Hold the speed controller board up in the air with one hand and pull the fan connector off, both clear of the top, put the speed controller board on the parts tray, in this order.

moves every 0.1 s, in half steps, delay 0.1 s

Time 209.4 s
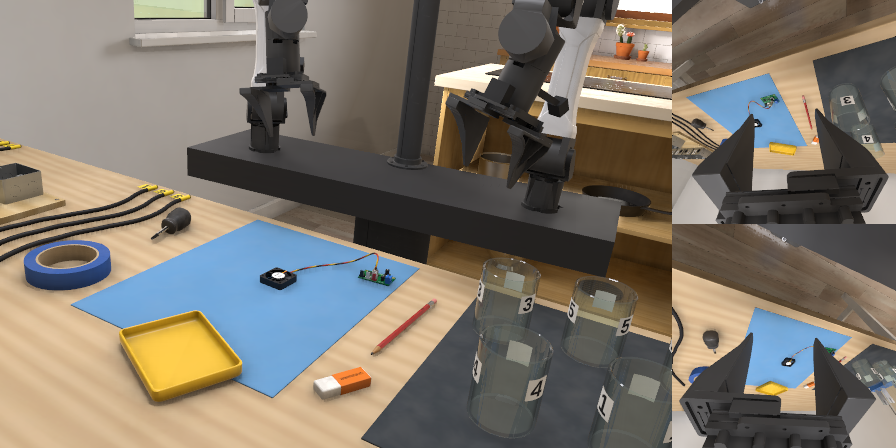C522 R490563516512594467596480479075 L561562463465593491566518427075

hold
R495502491493492505500 L490512498499508504500
R490506478480482511500 L472528495496524511500
R481512456464464520500 L449548491490544523500
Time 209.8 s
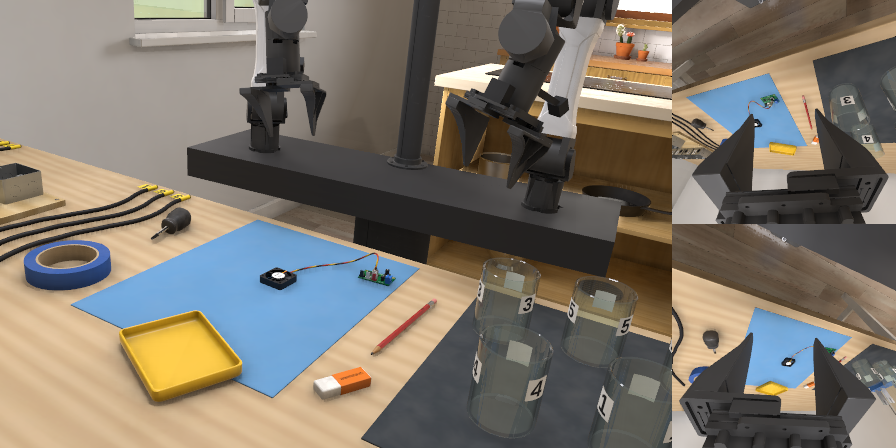C522 R490563516512594467596480479075 L561562463465593491566518427075

R471518434446448529500 L423566485482566535500
R468518417431432533500 L400576479474584544500
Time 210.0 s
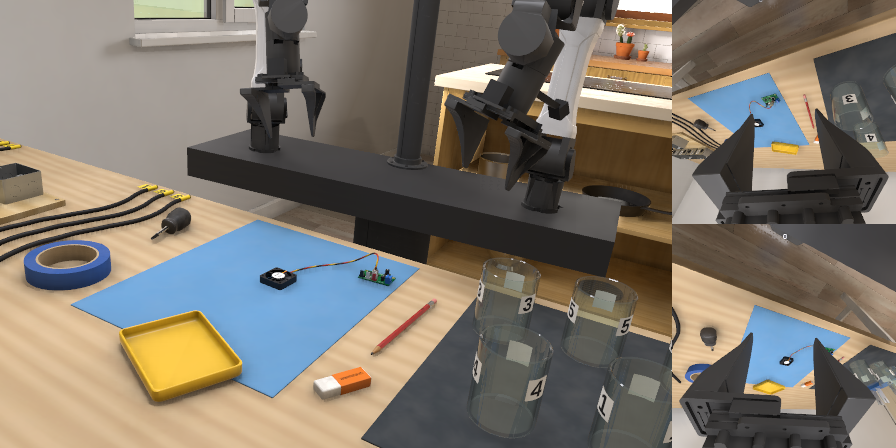C522 R489565515512592464598482487075 L559565463461592493559519422075

R472514402421420533500 L385576472468594553475
R476508392415412534500 L374572466463600561500
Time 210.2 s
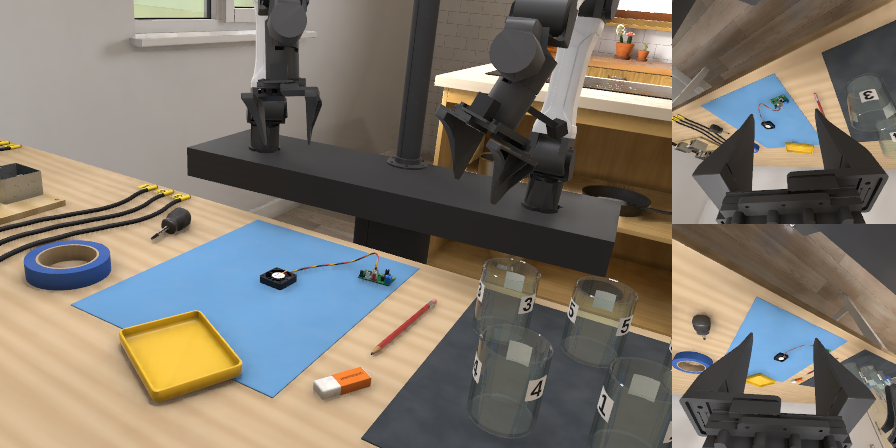C522 R487568512512589455599488503075 L554571463454589498544521413071

R477502384411408535500 L372570466460600564500
R480502381410406537500 L378568469461592560500
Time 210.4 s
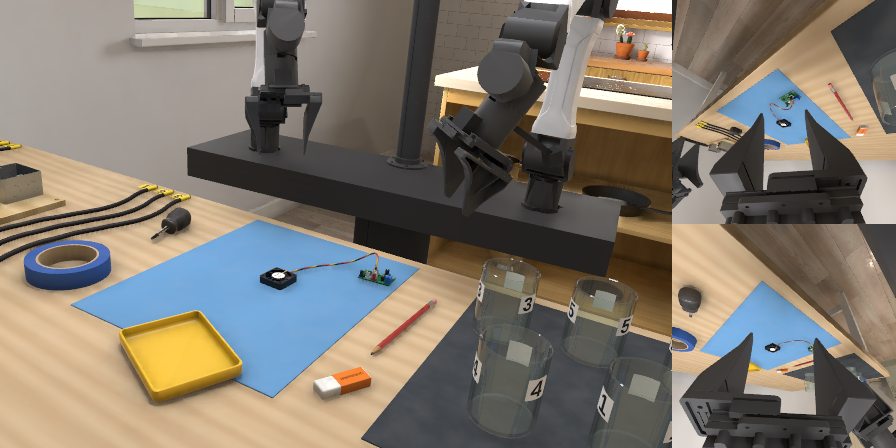C522 R485571507514582445598497522075 L548577461444583504523519405050

R482508379410402537500 L387566470465580553500
R486506384410404537500 L405560475470562544500
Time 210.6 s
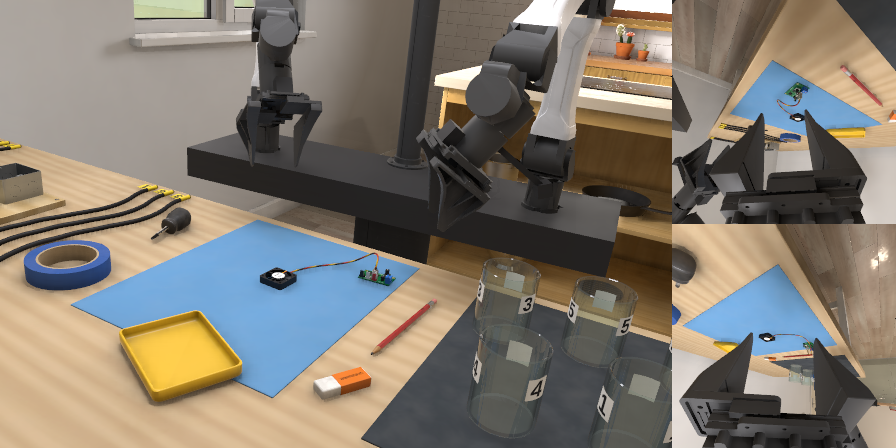C522 R482574501520574436592509539075 L540582459437577511501515401050

R491504389414404538500 L422554480478546535500
R496500404421414535500 L440544485483532526500
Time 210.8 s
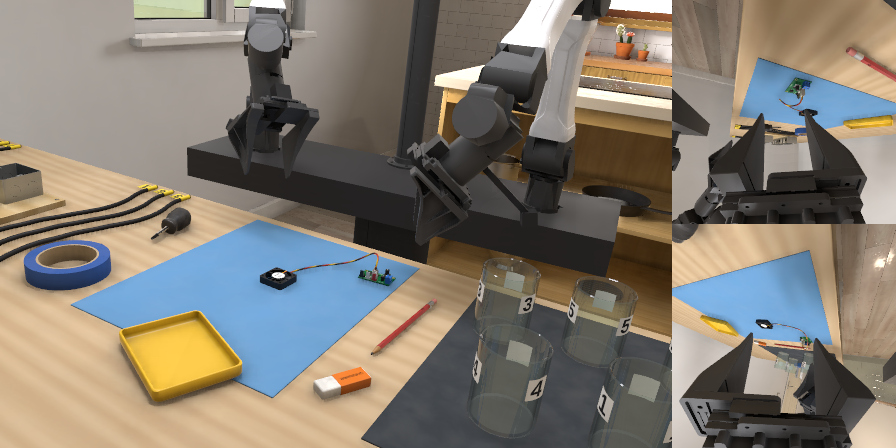C522 R479576494528564429581524553075 L535587458432572516487509401050

R502488419430424529500 L455532490486522520500
R507478436439438522500 L466520494
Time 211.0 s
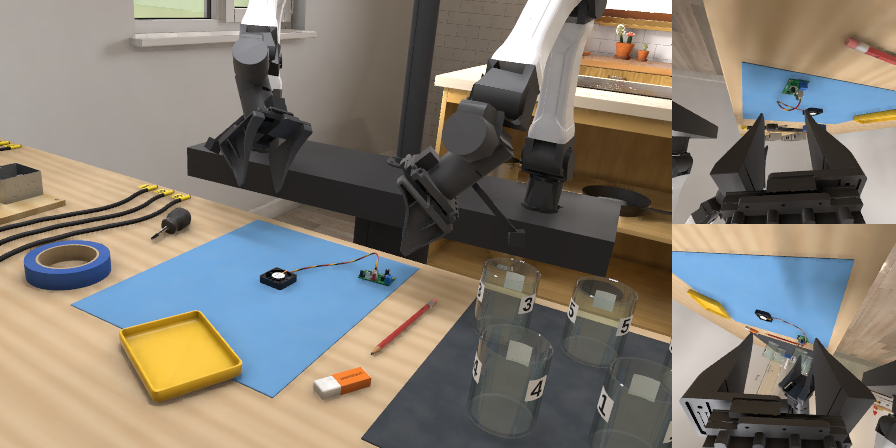C522 R478579489536557426569537562075 L531590457430569518480505402050

R510476453453452516500
R511482471466466510500
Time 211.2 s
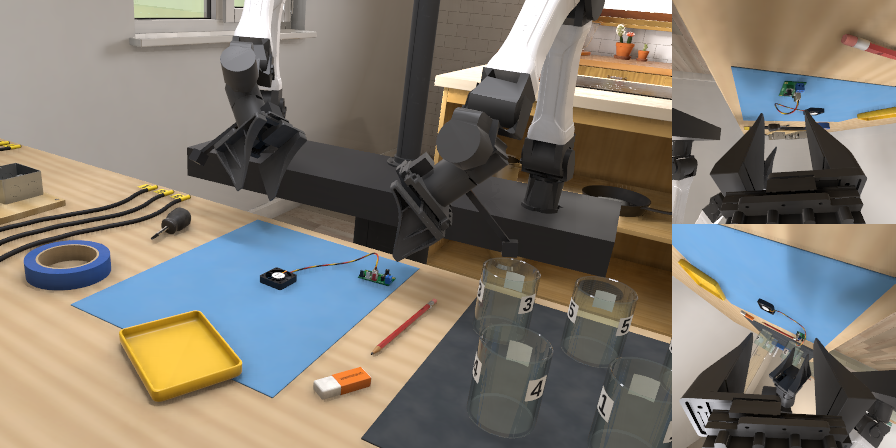C522 R477578484543550424559548565075 L529591456429568518478502403050

L489512504
hold
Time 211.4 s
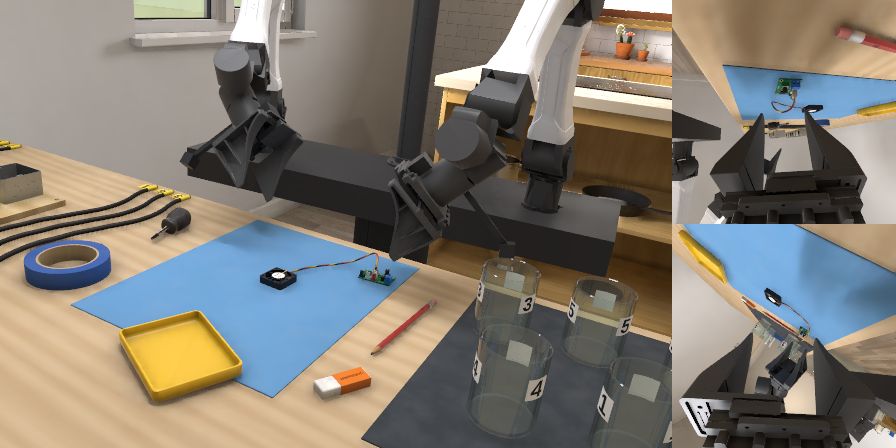C522 R478576482547545424553555565075 L529591455428567517477501403050

hold
L494514509502506502500
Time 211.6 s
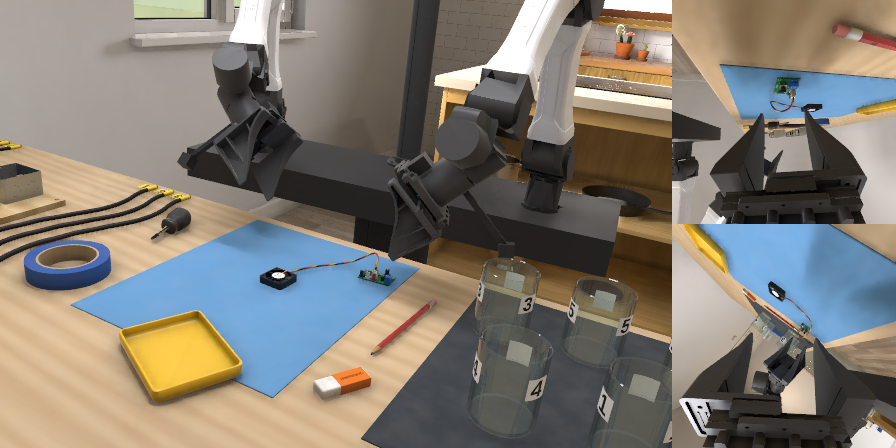C522 R478575481549543424551557564075 L529591455428567517477500403050

L495512503504510503500
L496514497506514501500
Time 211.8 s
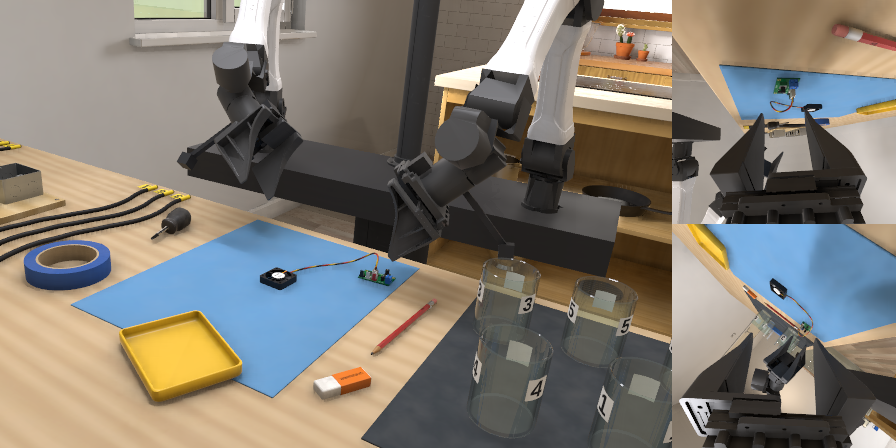C522 R478574481549542424550558564075 L529591455428567517477500403050

L493520493508520501500
L492524490508526499500
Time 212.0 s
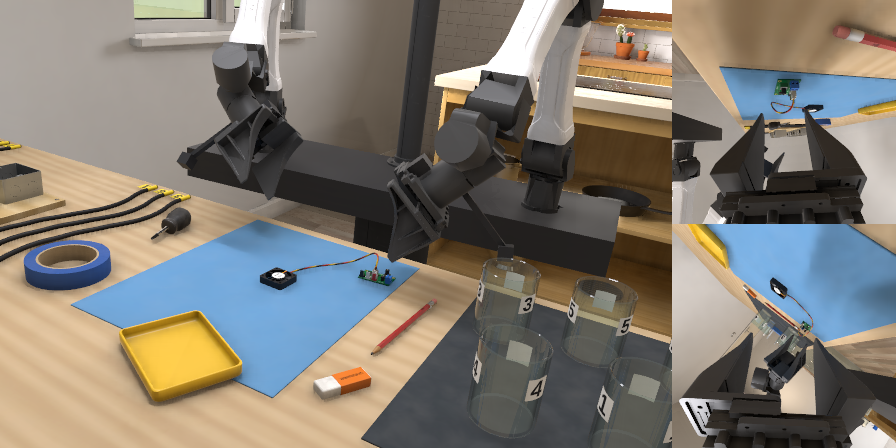C522 R478574481549542424550558564075 L529592455428567519475501403050

L493526493506524501500
L500532502506520501500
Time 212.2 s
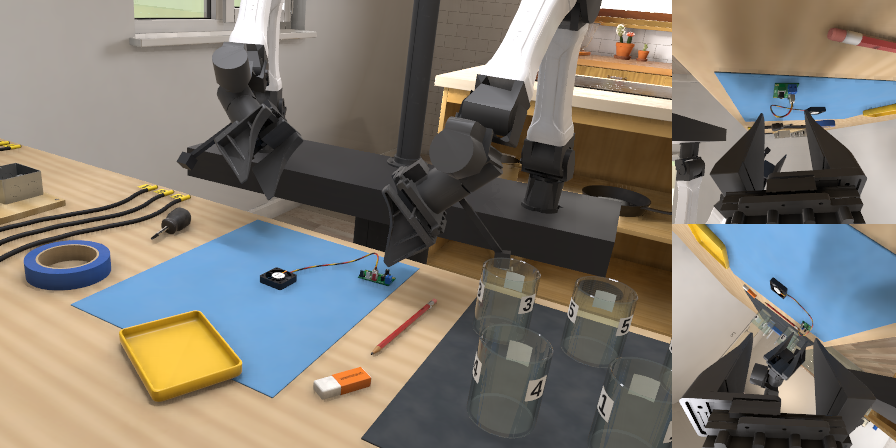C522 R478574481549542424550558564075 L527593453429567523470501405050

L506542513506516501500
L507548517
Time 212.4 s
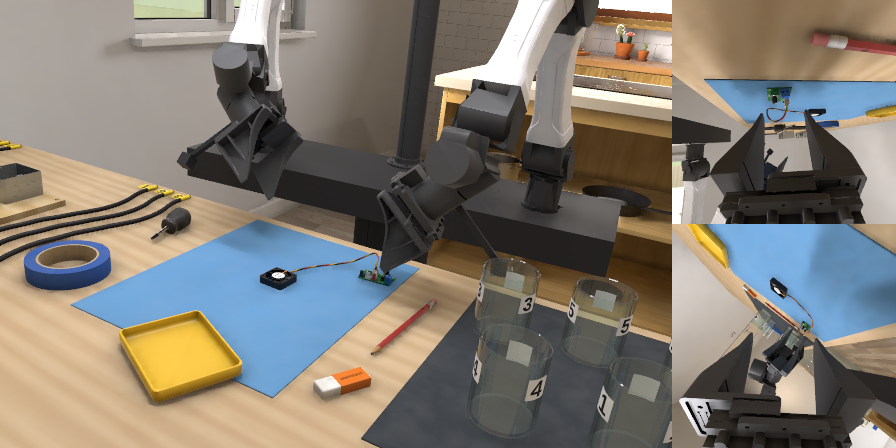C522 R478574481549542424550558564075 L527596453431567526466501406050

L506544513504508503500
L505538509
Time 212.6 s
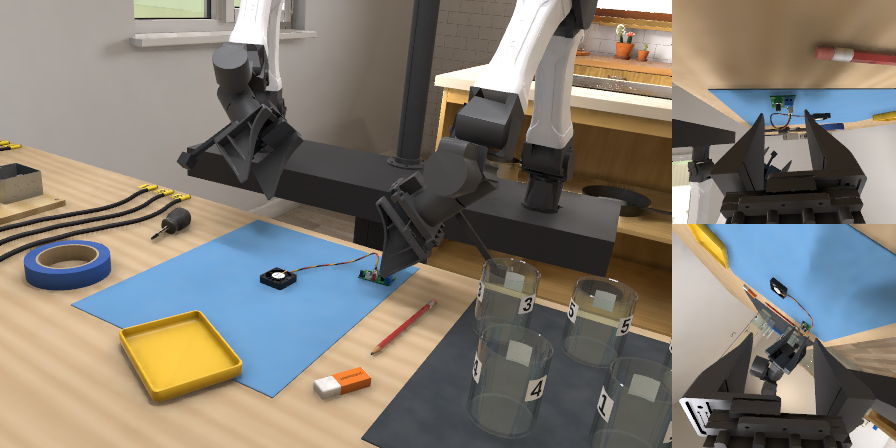C522 R478574481549542424550558564075 L527598454432567528464502407050

L503530507
hold
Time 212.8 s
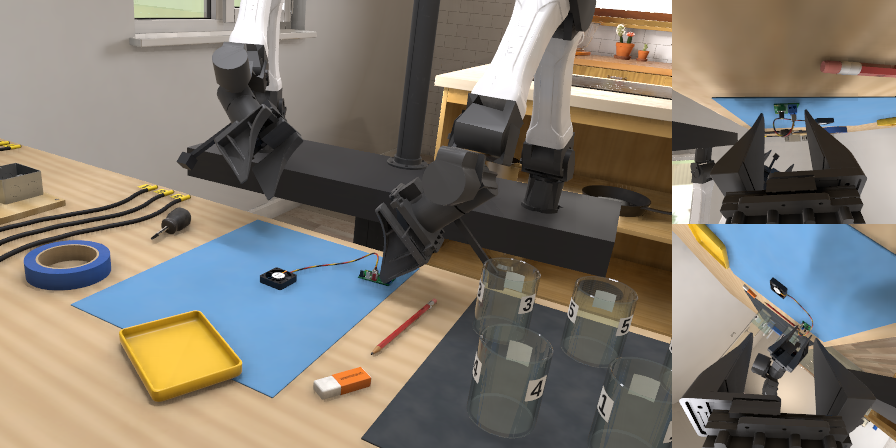C522 R478574481549542424550558564075 L528600454432567529463503407050

hold
hold
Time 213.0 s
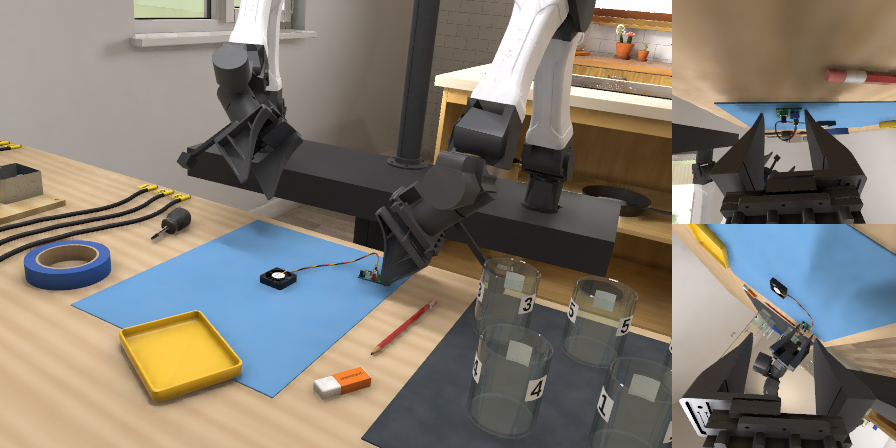C522 R478574481549542424550558564075 L528601454432567529463503407050

L495498493496498510500
L490488488494496511493
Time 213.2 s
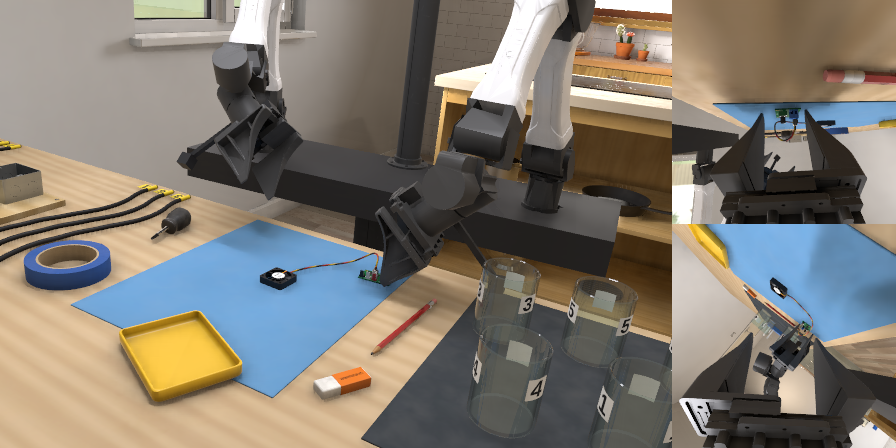C522 R478574481549542424550558564075 L528601454432567529463502407050

L493498491496496510500
L495510495501496506496
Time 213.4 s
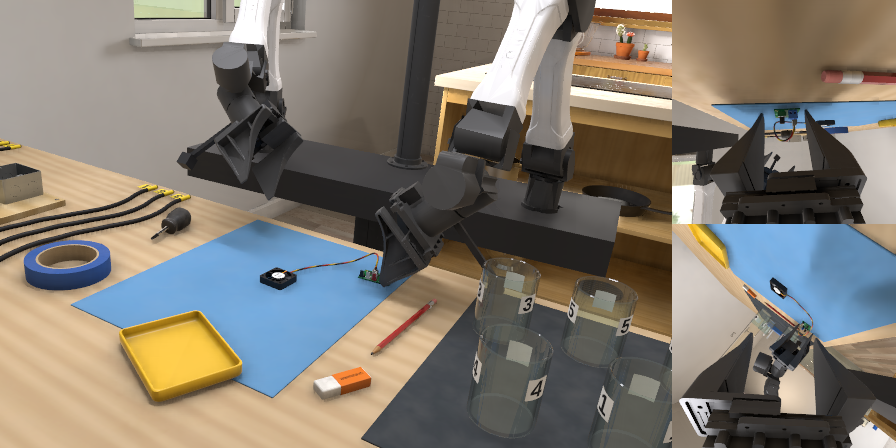C522 R478574481549542424550558564075 L528601454431567528463501407043

L496512497
L500516500
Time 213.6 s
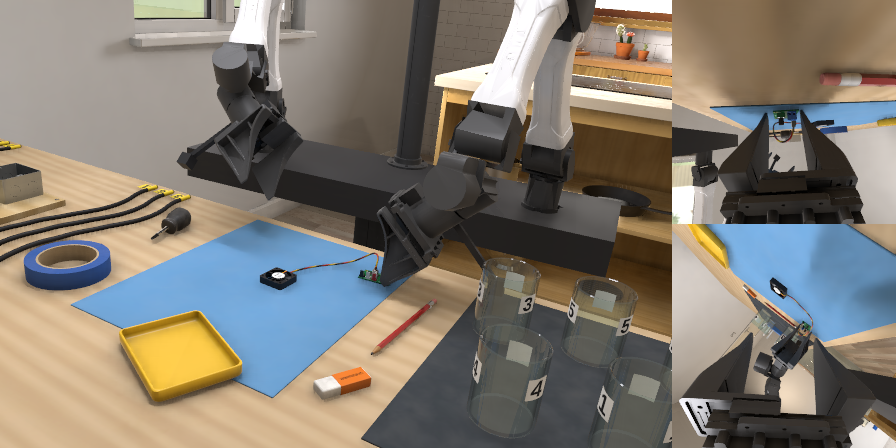C522 R478574481549542424550558564075 L527601453430566527464500407039

hold
hold
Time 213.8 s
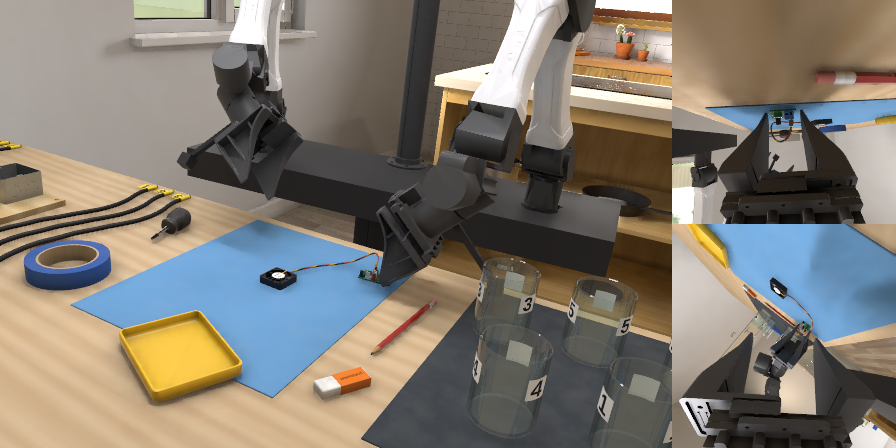C522 R478574481549542424550558564075 L527601453430566527464499407039

hold
L501514506506498501461
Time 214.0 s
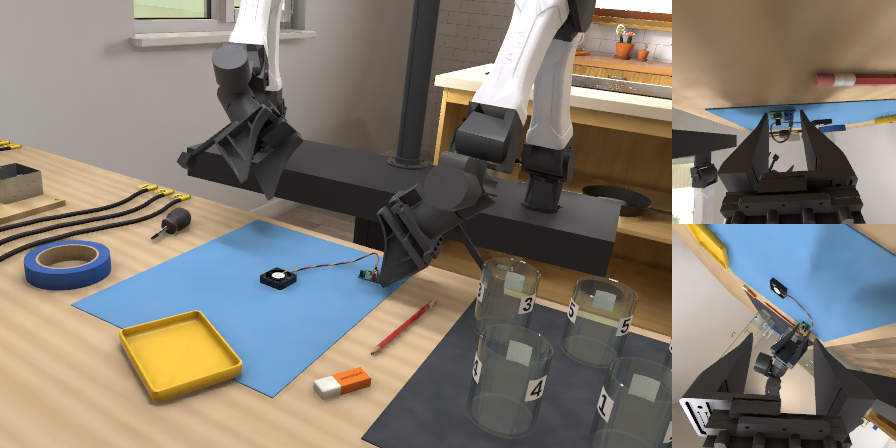C522 R478574481549542424550558564075 L527601453430566526464499407039

hold
hold
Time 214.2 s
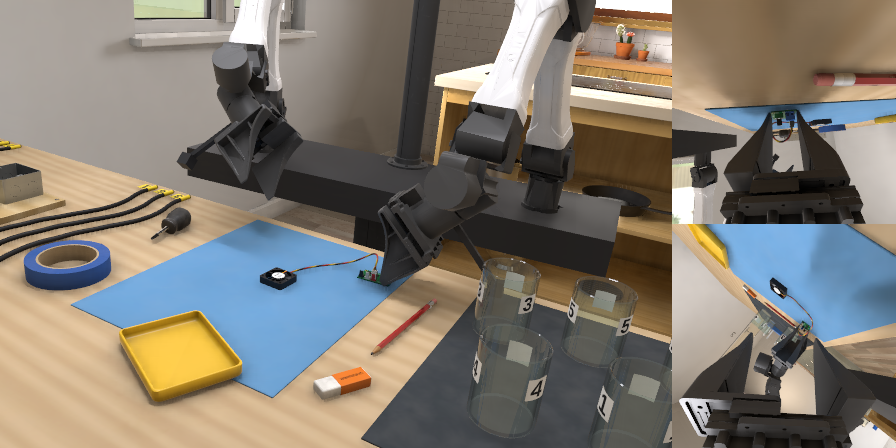C522 R478574481549542424550558564075 L527601453430566526464499407029

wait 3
L481480493495498505500
L458448483484498509500
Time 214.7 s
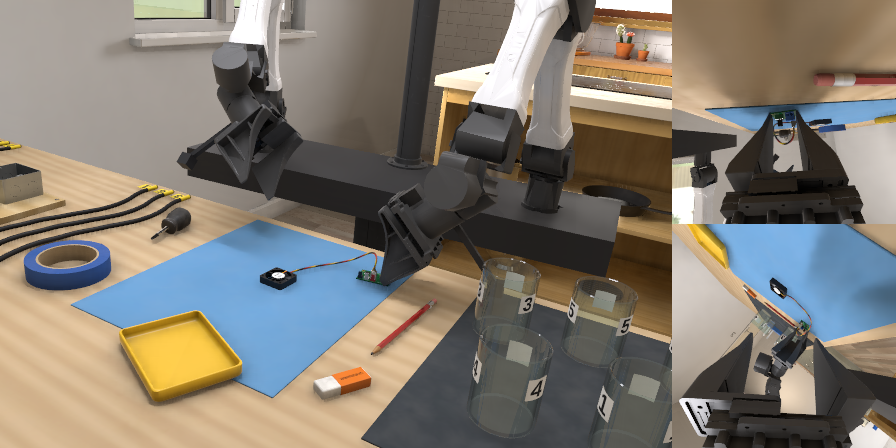C522 R478574481549542424550558564075 L527601453430566526464499407029

L443432492480500513500
L429420502473502518500
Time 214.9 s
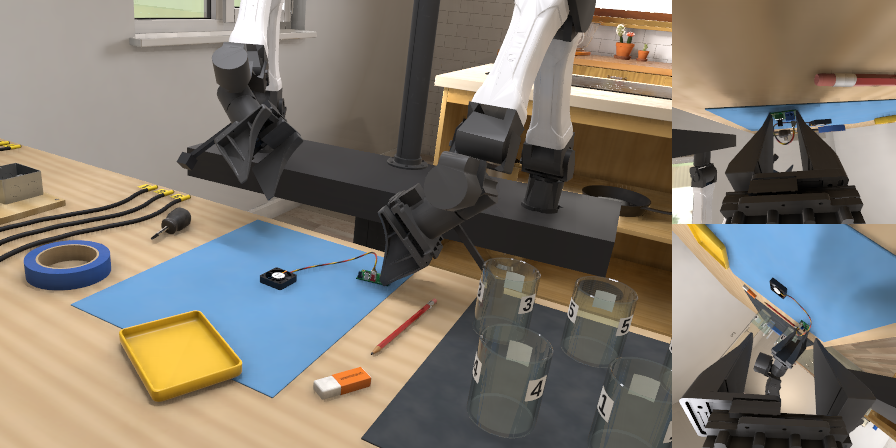C522 R478574481549542424550558564075 L526601454430566527464499407029

L410414505461506528500
L400426505451508536500
